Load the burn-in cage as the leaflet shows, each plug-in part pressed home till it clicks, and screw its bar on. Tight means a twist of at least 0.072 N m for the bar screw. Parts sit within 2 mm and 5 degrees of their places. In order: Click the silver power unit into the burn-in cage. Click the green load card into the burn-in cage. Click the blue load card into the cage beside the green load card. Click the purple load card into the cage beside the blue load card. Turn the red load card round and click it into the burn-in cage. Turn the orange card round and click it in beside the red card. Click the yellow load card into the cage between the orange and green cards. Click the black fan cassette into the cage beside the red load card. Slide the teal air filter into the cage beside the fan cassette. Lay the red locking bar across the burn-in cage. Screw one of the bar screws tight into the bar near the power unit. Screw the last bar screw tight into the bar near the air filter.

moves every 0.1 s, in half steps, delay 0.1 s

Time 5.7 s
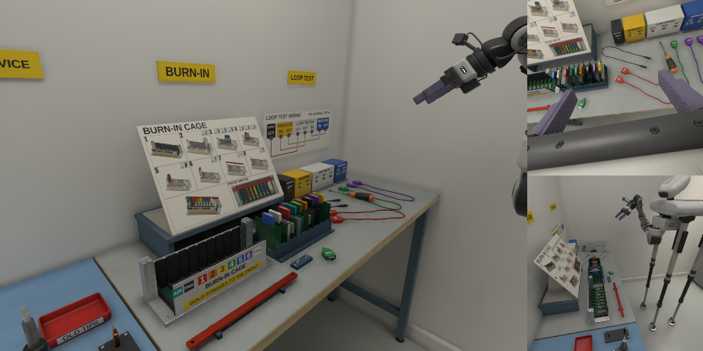C517 R608510452441563551566502575110e704539420

hold
B500502500
B500506500
B501513500
B501520500
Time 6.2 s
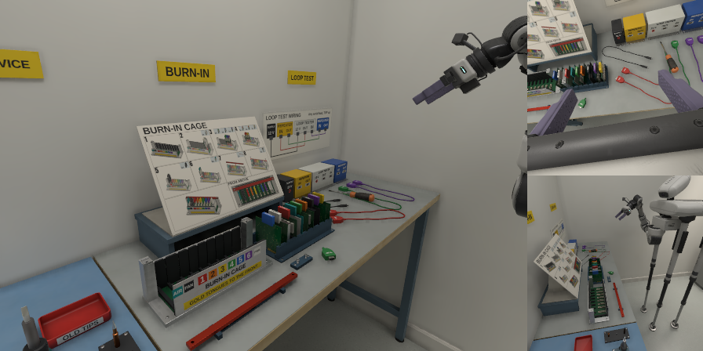C517 R607510451441563550566502575110e703539418

B501527500
B501532500
B502537500
B502540500
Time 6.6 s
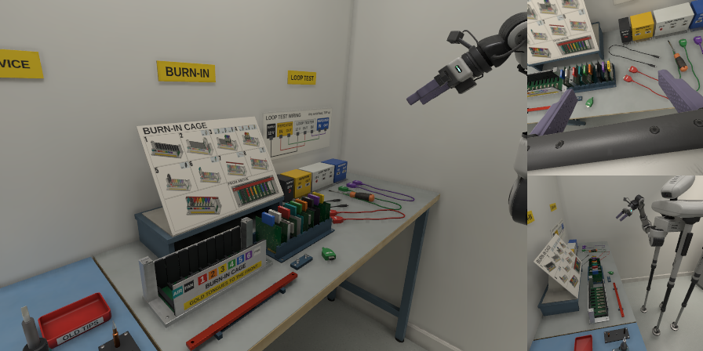C517 R596510441441563551566502575110e694539410

B503542500
B502543500
B502543500
B502543500
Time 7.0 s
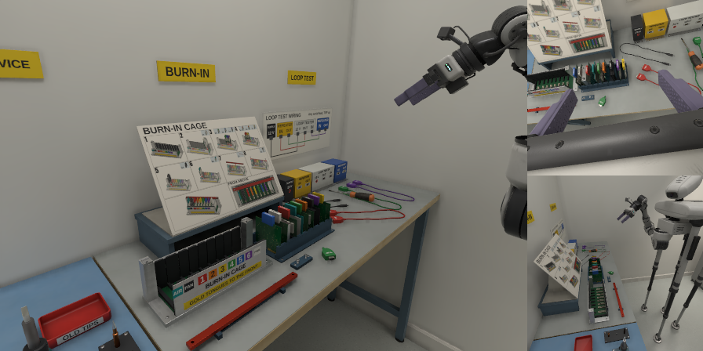C517 R584510430441563551566502575110e681539398

B502540500
B502537500
B502533500
B502528500
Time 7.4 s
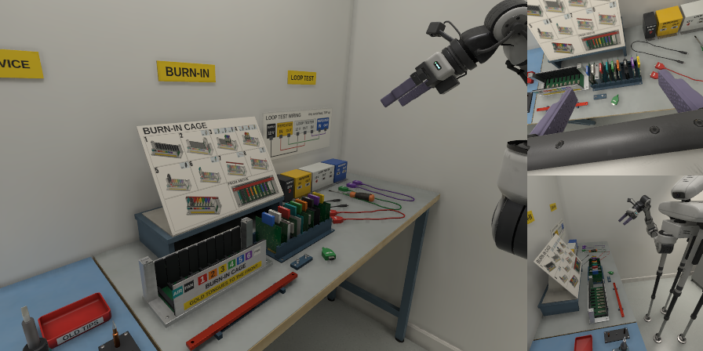C517 R573510419441563551566502575110e670539387

B501522500
B501515500
B500508500
hold
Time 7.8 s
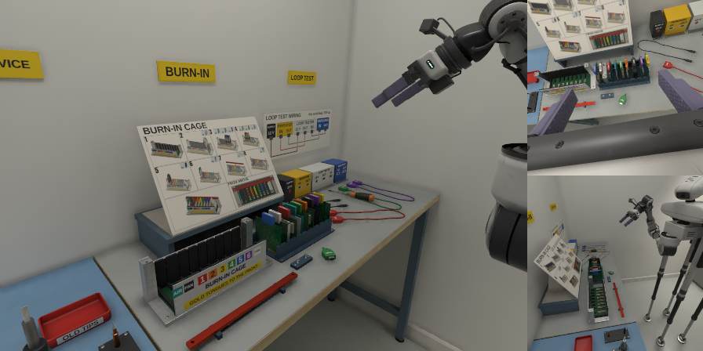C517 R568510415441563551566501575110e664539383

hold
hold
hold
hold
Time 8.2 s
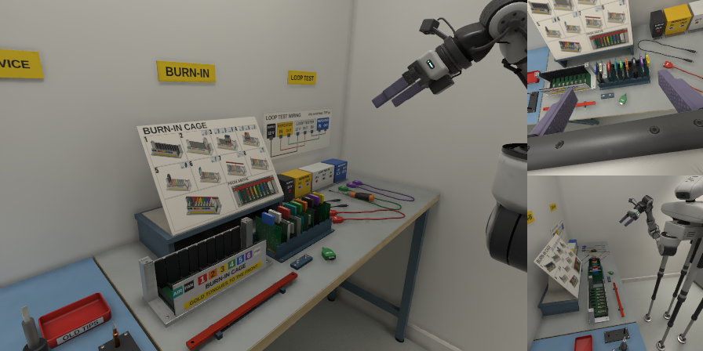C517 R568510415441563551566502575110e665539383

R491512505499500498500
R481528511498502496500
R461552521494502494500
R447570529491504491500
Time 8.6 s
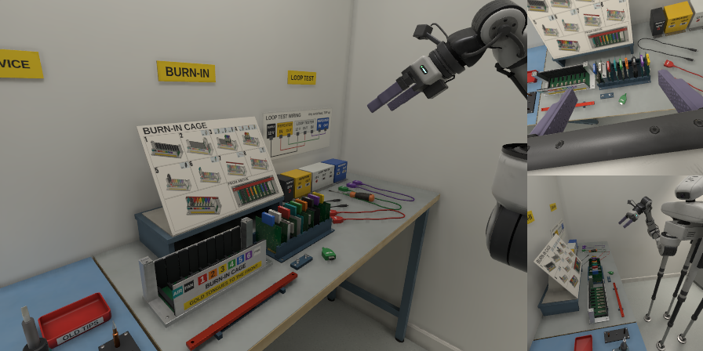C517 R564515417443565550567501574110e663539384

R439584534490504490500
R436588533492504489500
R434588534492504490500
R435588536492504490500
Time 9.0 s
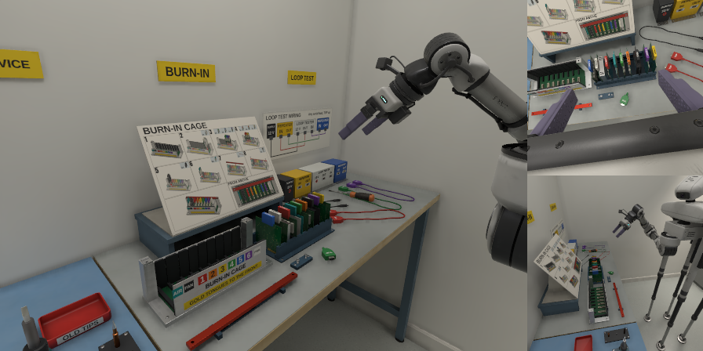C517 R550535425450573547569501572110e657539392

R435588536490504490500
R437586535492504489500
R436584533492504489500
R442580532492504490500
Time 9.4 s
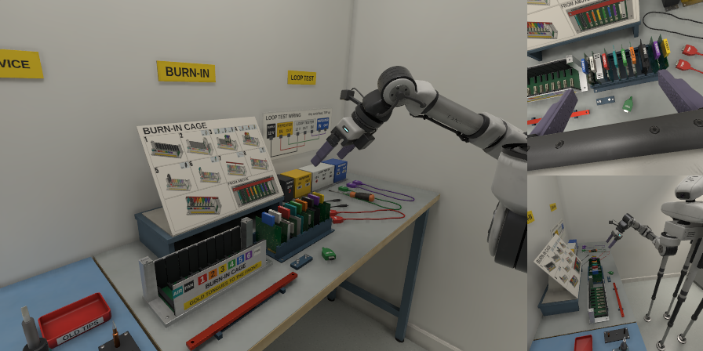C517 R539550431457579543571500571110e647540401

R454562525493504492500
R470540516
R486518508
R495506503500500500500
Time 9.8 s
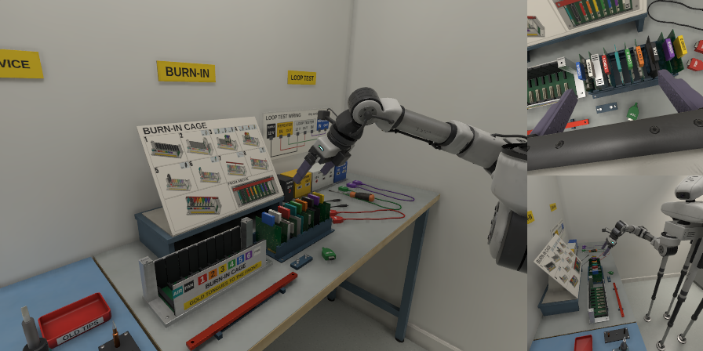C517 R532560434460582542572500569110e641541406

hold
R500500500
R500500500
R491506500
R480516502
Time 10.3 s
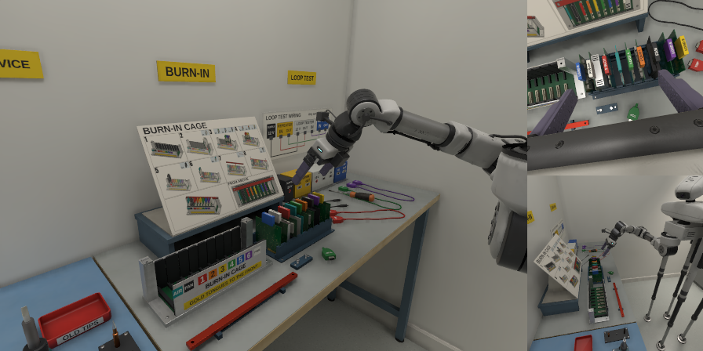C517 R531560434460582542572500569110e640540406

R461532503499500498500
R443544504499498498460
R429552505499498498460
R426556506499498498460
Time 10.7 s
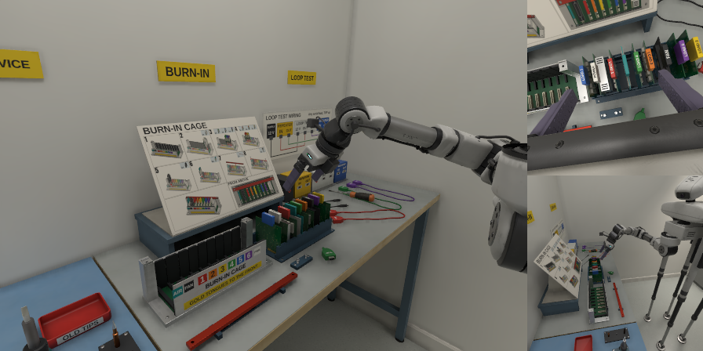C517 R523567435461582541572499570110e631542411

R429556505
R440556503500498500460
R461544503500500500460
R480532502500500500460
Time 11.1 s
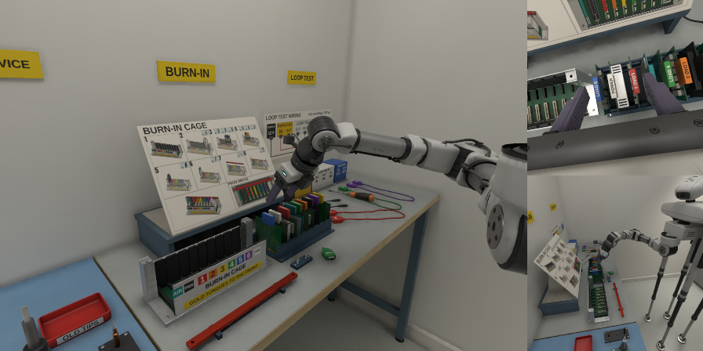C517 R509578436461583540571499571070e621546416

R494516501500500500460
R500506500501500502460
R500500500501500502460
R500500500500500500472
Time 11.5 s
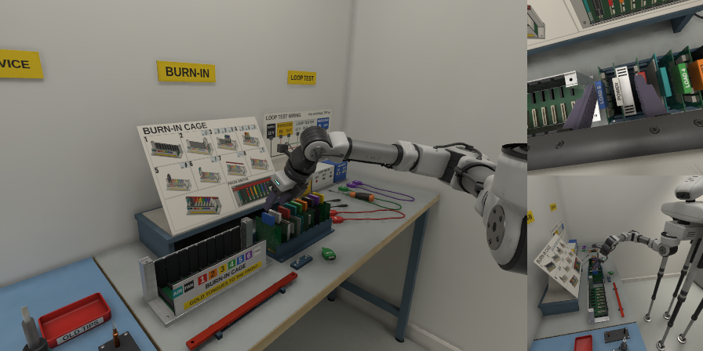C517 R508581436461583540571499570037e620547416

hold
hold
hold
R502506499
R502516499
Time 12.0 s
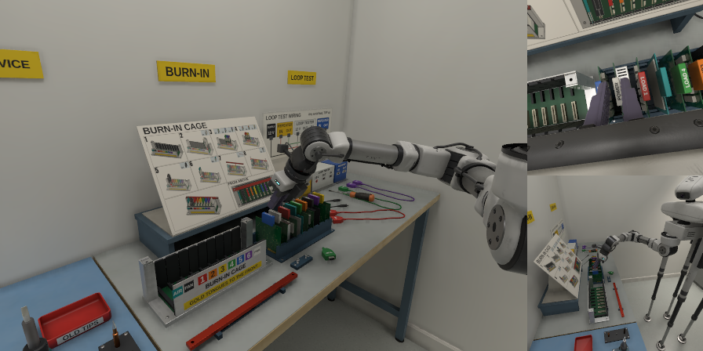C517 R508582436461583540571499571016e620547416

R499528498
R497532499
R496528497
R498520496
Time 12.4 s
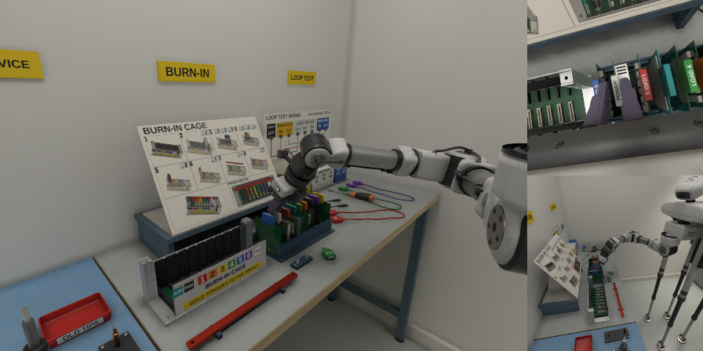C517 R508587436461583540571499570016e620550416

R498512496
hold
hold
R500500500500500500484
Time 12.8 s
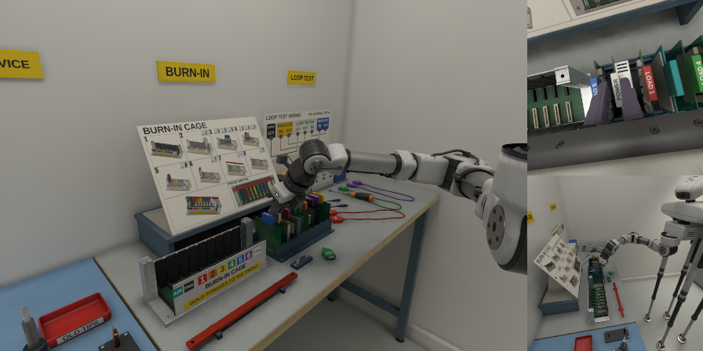C517 R507589436461583540571499571016e620551416

hold
hold
hold
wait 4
R500484500
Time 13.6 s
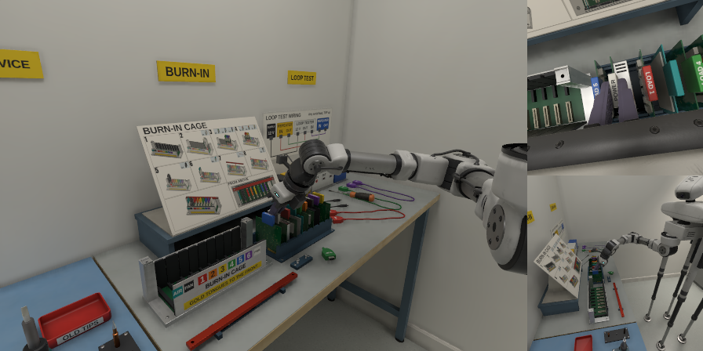C517 R507589436461583540571499571009e620551416

R500466500
R500434500
R502410499
R500392500
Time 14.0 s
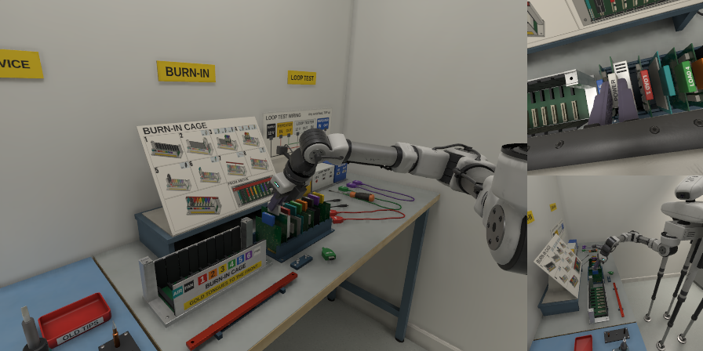C517 R507575435461583540571499571009e619544416

R499390498
R490394490
R479406478
R454442454e446464509
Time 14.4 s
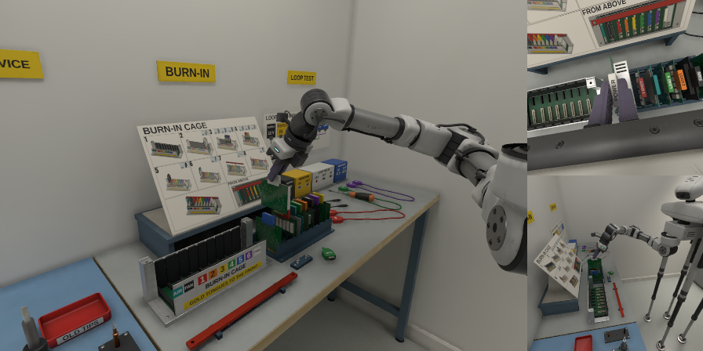C517 R505554433461583540571499570009e615533417

R432480435
R421504423
R422512424
R443540442
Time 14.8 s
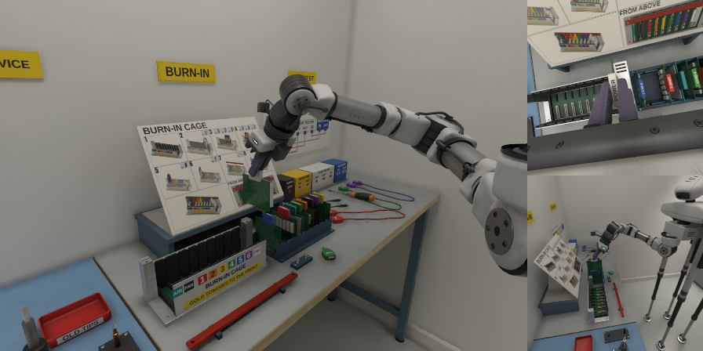C517 R491555419461583540571499570009e598528419

R467566465
R486568487
R495548496
R502524499
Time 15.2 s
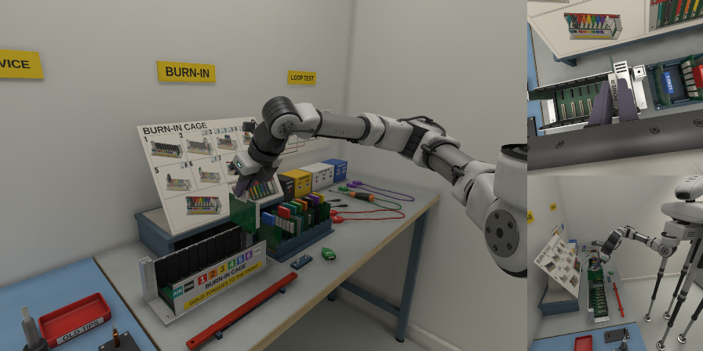C517 R486566415461583540571499570009e594532420

hold
hold
hold
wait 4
R500498500
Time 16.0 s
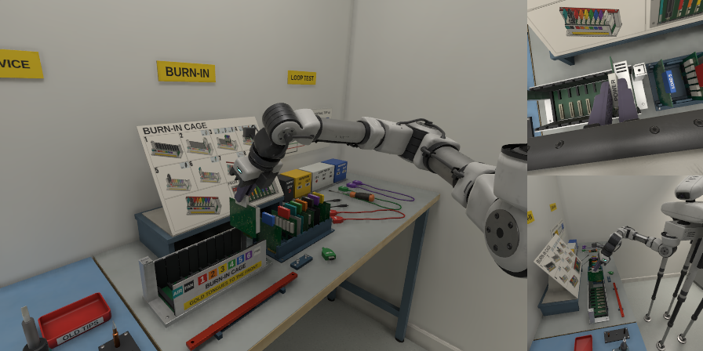C517 R487567415461583540571499570009e594533420

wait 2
R501508502
R502518504
R502530504
R501540502
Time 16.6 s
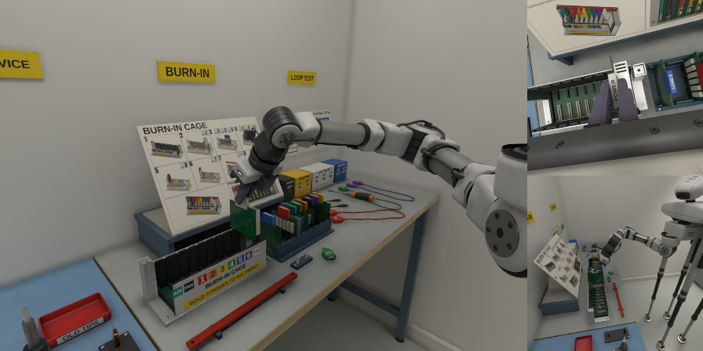C517 R487572415461583540571499570009e595534420

R500558500
R500570500
R500564500
R501548502
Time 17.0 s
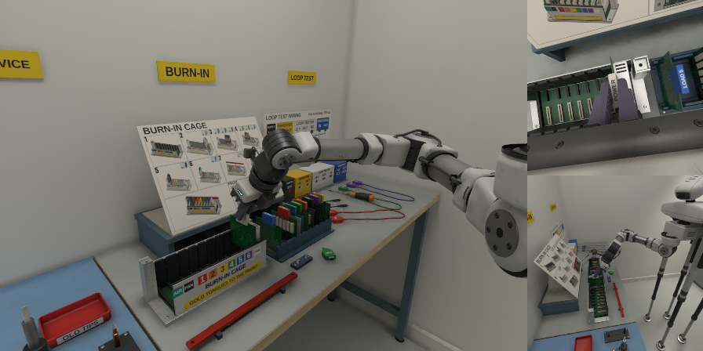C517 R487583415461583540571499571009e595541421

R501534502
R500530500
R500526500
R501532502
